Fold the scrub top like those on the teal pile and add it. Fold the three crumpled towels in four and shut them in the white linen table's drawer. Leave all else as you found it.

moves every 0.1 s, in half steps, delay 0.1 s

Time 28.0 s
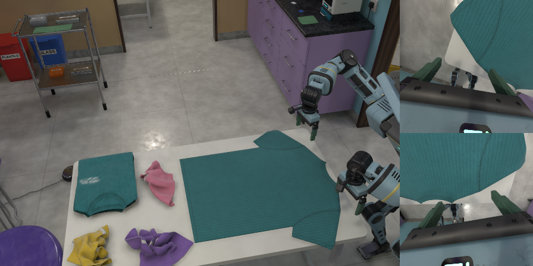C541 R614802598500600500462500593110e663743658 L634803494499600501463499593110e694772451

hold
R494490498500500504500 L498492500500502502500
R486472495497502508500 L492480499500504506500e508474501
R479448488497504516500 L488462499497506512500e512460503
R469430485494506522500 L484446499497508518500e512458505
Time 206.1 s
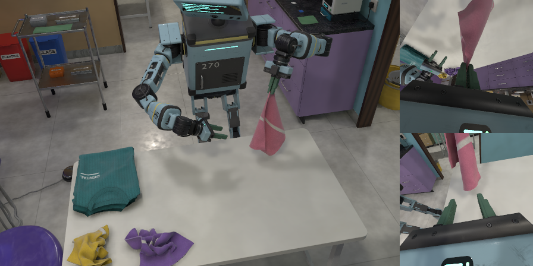C541 R518785584583547530534500406050e424763628 L569743598471588463579500438005e635725667

hold
hold
hold
hold
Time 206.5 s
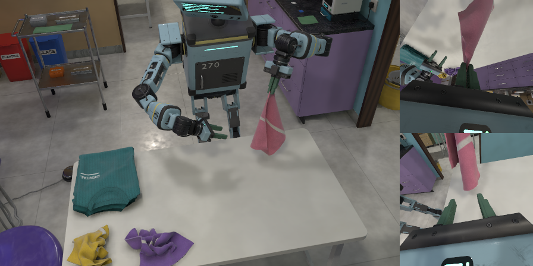C541 R518785584583547530534500406050e424763628 L569743598471588463579500439005e635725667

hold
hold
hold
hold
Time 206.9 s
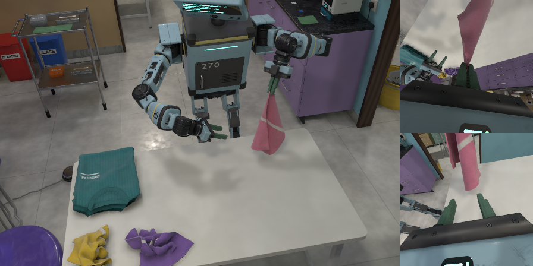C541 R518785584583547530534500406050e424763628 L569743598471588463579500439005e635725667

hold
hold
hold
hold
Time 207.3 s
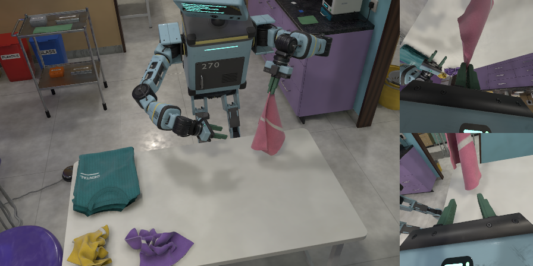C541 R518785584583547530534500406050e424763628 L569743598471588463579500439005e635725667

hold
hold
hold
hold
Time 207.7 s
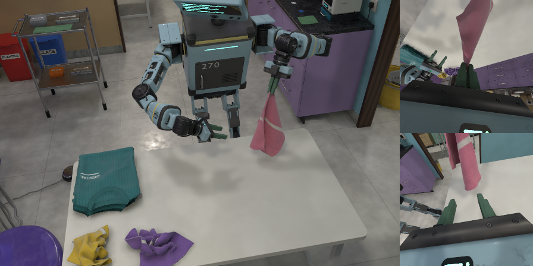C541 R518785584583547530534500406050e424763628 L569743598471588463579500439005e635725667

hold
hold
hold
hold
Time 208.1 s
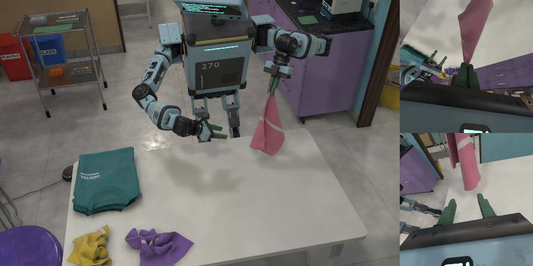C541 R518785584583547530534500406050e424763628 L569743598471588463579500439005e635725667

hold
hold
hold
hold
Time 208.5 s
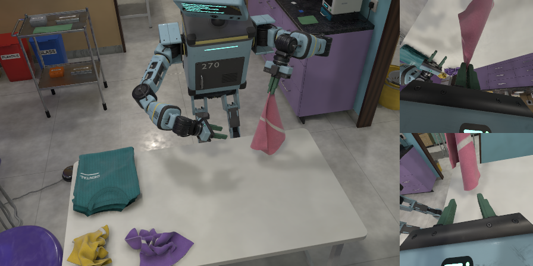C541 R518785584583547530534500406050e424763628 L569743598471588463579500439005e635725667

hold
hold
hold
R509498509500502498500
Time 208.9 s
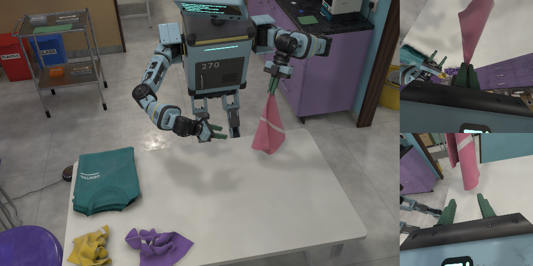C541 R518785584583547530534500406050e424763628 L569743598471588463579500439005e635725667

R520496520500506498503
R531494533500510496500
R539490543500514494494e473506512
R544490548500516494500e475504512 Le502494502
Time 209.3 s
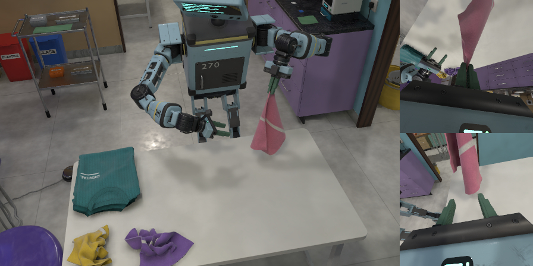C541 R523784589586545526529500404053e422764629 L569743598471588463579500439005e635725667

R544490546500516494495e481502511
R542490546500514494500
R542490546502514494500
R544490546502514494500
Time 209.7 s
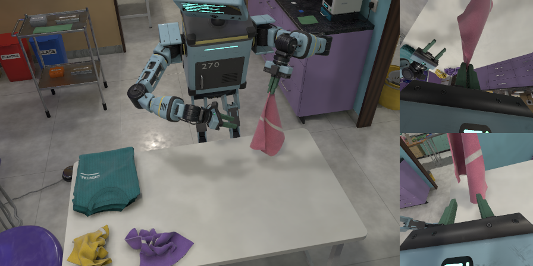C541 R532782599590541516518499402046e417765631 L569743598471588463579500439005e635725668

R545490544500514494500
R545496538500512496500
R550504528500508496503
R555514516500504498500e536496483
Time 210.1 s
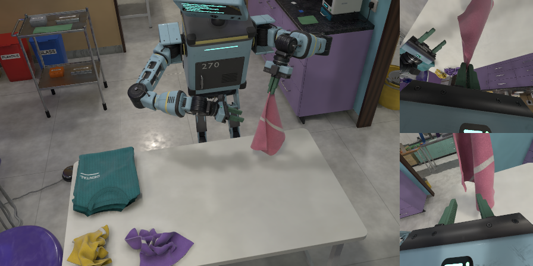C541 R541780608592538508508500400047e417764631 L569743598471588463579500439005e635725667

R558522507500502500495e544500479 L500500500
R548518502e541504485
R534516503e531506490
R516504501
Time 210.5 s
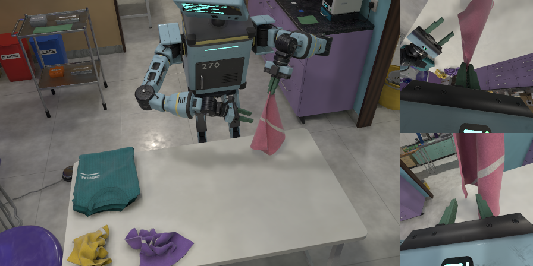C541 R552784610592538507507500400044e426765628 L569743598471588463579500439005e635725667

R504506500
hold
R500500500
hold
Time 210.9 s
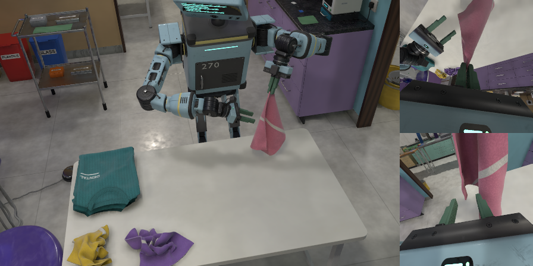C541 R553785610592538506507500400044e428765627 L569743598471588463579500439005e635725667

hold
hold
hold
hold
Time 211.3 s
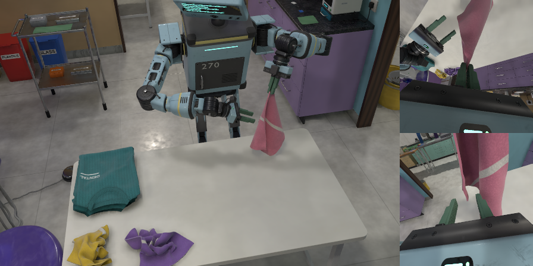C541 R554785610592538507507500400044e428765627 L569743598471588463579500439005e635725667

hold
hold
hold
hold
R506504498
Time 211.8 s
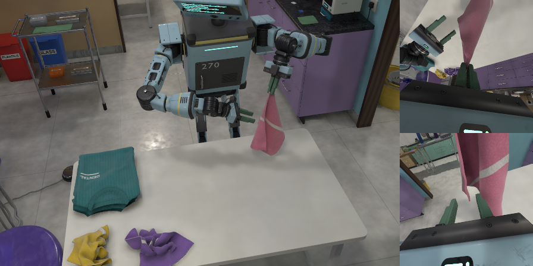C541 R553785610592538507507500400044e428765627 L569743598471588463579500439005e635725667

R514510495
R523514494
R529516494
R532516499
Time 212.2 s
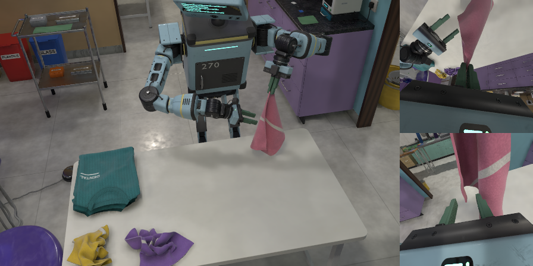C541 R556787609592538507507500400044e431766627 L569743598471588463579500439005e635725667

R534516501
R536514503
R534514501
R528512500
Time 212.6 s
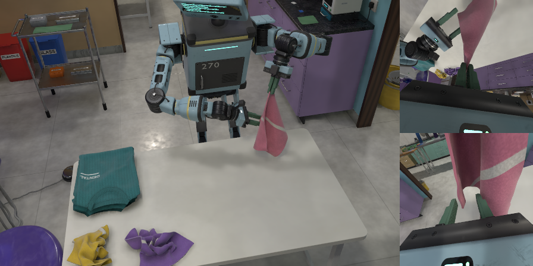C541 R565790610592538507507500400044e438768626 L569743598471588463579500439005e635725667

R518508501
R510504501
hold
hold
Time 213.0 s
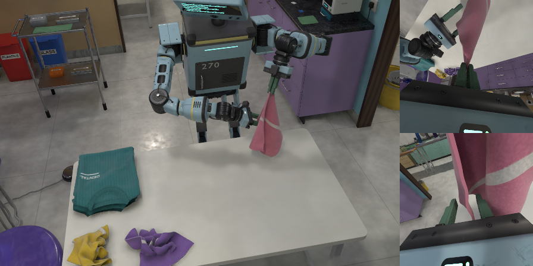C541 R568792610592538507507500400044e442769626 L569743598471588463579500439005e635725667

hold
hold
hold
hold
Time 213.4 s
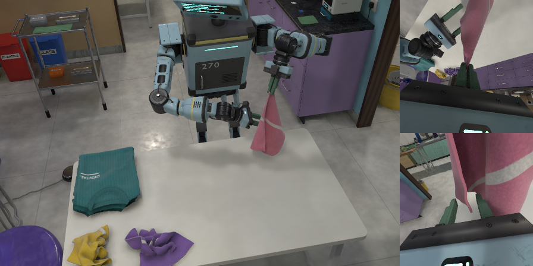C541 R568792610592538506507500400044e442769626 L569743598471588463579500439005e635725667

hold
hold
R500500500500500500489
hold
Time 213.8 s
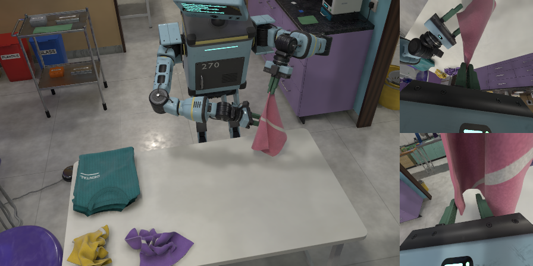C541 R568792610592538506507500400044e442769626 L569743598471588463579500439005e635725667

hold
hold
R500500500500500500489
hold
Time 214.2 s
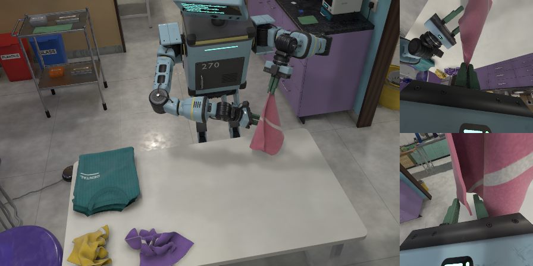C541 R568792610592538506507500400026e442769626 L569743598471588463579500439005e635725667

hold
hold
R500500500500500500489
hold
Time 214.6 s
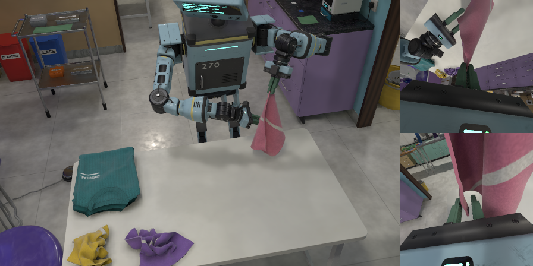C541 R568792610592538506507500400015e442769626 L569743598471588463579500439005e635725667

hold
hold
R500500500500500500489
hold
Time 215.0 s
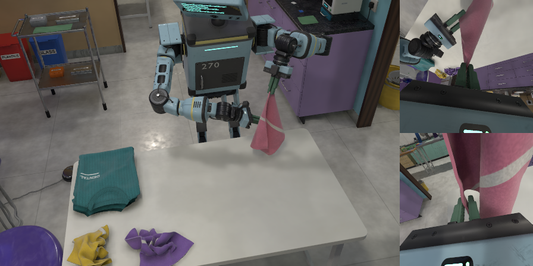C541 R568792610592538506507500400011e442769626 L569743598471588463579500439005e635725667

hold
hold
hold
hold
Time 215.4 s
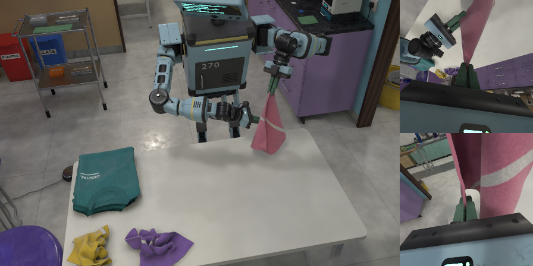C541 R568792610592538506507500400003e442769626 L569743598471588463579500439005e635725667

hold
hold
hold
hold
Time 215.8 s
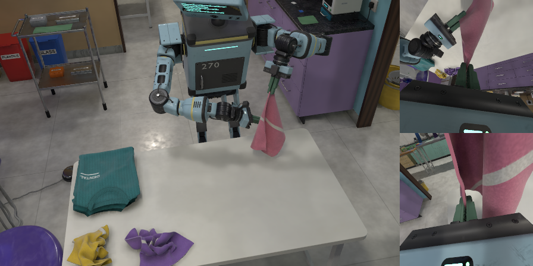C541 R568792610592538506507500400003e442769626 L569743598471588463579500439005e635725667

R492498499498500502500e492486495 L500500500502494500500
R484496497498502506500 L498502500504488502500
R476492494497502510500 L496504502506480502500
R470492496495502512500 L496506502506472502500
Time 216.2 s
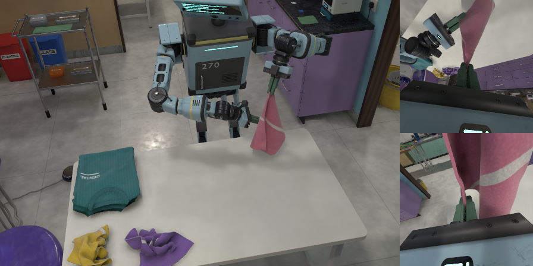C541 R566791609591540505506499400003e441766625 L568743598472589463583502444005e635724667

R466490495495502514500 L496504500506468502500
R466490493495502514500 L496504502508468503500
R468490493495502514500 L498504502508468501500
R468492493495502514500 L498506500508468503500
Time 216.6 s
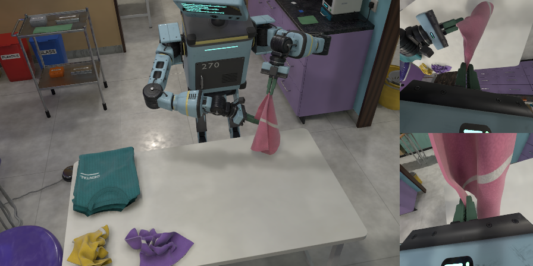C541 R559789608587549502505496400003e436760623 L568744598479590462593506464004e633723666

R466492493495502514500 L496506500508470503500
R466492493495502514500 L496504502506470502500
R466490493495502514500e482464499 L496504502506468500500e488486495
R466490493495502516500 L498504502508468503500
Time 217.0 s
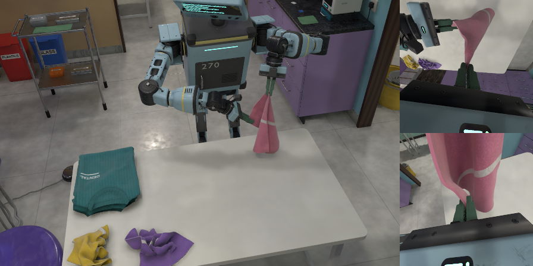C541 R552788606582557499504492400003e432754623 L567745598486592463599509487004e631722664

R468490495495502514500 L496504502508468503500
R468492495495502514500 L496506502508468503500
R466488493493502515500 L496504504506470502500
R466484493493502515500 L494504505504470504500
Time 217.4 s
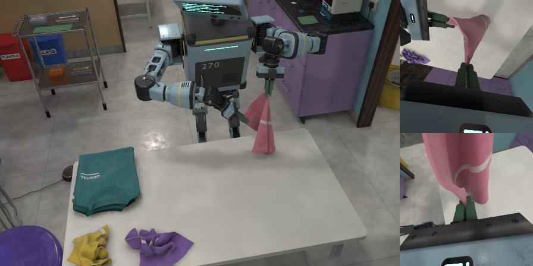C541 R545785605575565495503488401003e428747623 L566746599493594465599512511004e628720662

R468484495493502515500 L493506507504468506500
R470484498493502517500 L493506507504468506500
R468482497493502517500 L491504507502470506500
R468482497495502518500 L491504507502470506500e496490500
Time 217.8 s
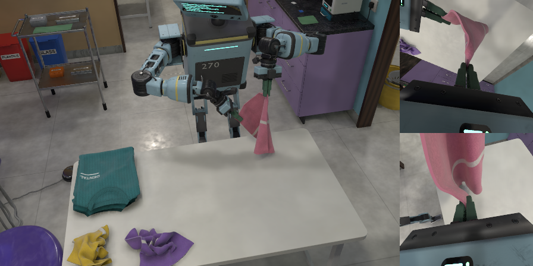C541 R538782604567574489503483402003e425741623 L565747600496594467593515533004e626719661

R468482497495502518500 L491504507502468506500
R468482497493502517500 L491506507501468508500
R468480497493502517500e496462504 L491506507501468508500
R468480497493502517500 L491506507502470506500
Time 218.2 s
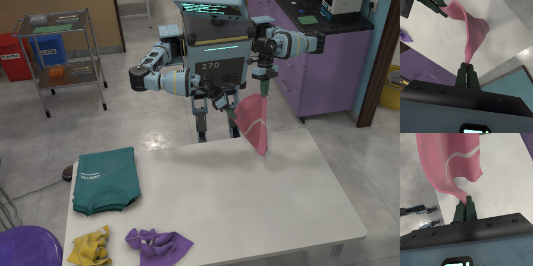C541 R531778603557581484504478403003e423735624 L563749602499594467582520554004e625718660

R468480495493502517500 L491504509502470506500
R468482497493500517500 L491504509502468506500
R468482497493500517500 L491506507504468506500
R470480498493502517500 L491506507503468508500
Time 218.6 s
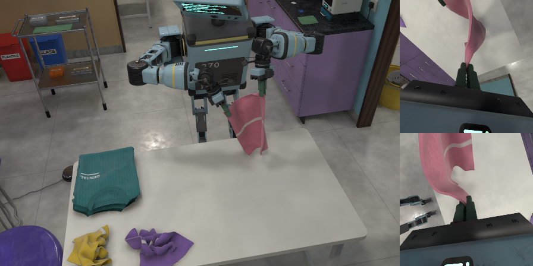C541 R524774603546586479507473404003e422728625 L561750603502595468566523571004e623718659

R476476498495502518500 L493504509501470508500
R482474501497502516500 L493504509499470508500
R484472501499502516500 L493504509499470508500
R482472501499500516500 L491504509499468508500e498496500
